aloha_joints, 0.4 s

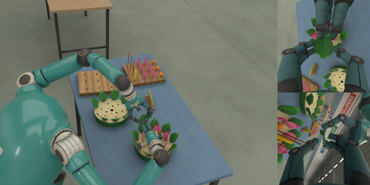R joints 29 57 35 112 124 -73 -70, 462 -288 999, 38 91 -16, -35 30 89, 26, tips 0 -22 146, 12 21 147, -12 21 147. L joints 144 18 -77 77 -89 73 -106, 480 -243 1002, 35 -33 -88, -86 25 -44, 48, tips 0 33 145, 12 -33 146, -12 -30 146. Torso joints 350. Base. Camera -216 -983 2024, 50 57 -65, 79 -61 8
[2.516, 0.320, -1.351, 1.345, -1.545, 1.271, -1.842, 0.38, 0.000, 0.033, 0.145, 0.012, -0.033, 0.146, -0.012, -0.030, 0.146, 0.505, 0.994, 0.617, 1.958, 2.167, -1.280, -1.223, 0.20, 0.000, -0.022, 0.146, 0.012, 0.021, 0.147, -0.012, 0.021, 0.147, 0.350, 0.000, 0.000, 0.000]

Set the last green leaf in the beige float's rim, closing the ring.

[2.516, 0.320, -1.351, 1.345, -1.545, 1.271, -1.843, 0.26, 0.000, 0.029, 0.145, 0.012, -0.029, 0.145, -0.012, -0.027, 0.145, 0.506, 0.994, 0.616, 1.957, 2.168, -1.281, -1.223, 0.11, 0.000, -0.015, 0.146, 0.012, 0.014, 0.147, -0.012, 0.015, 0.147, 0.350, 0.000, 0.000, 0.000]
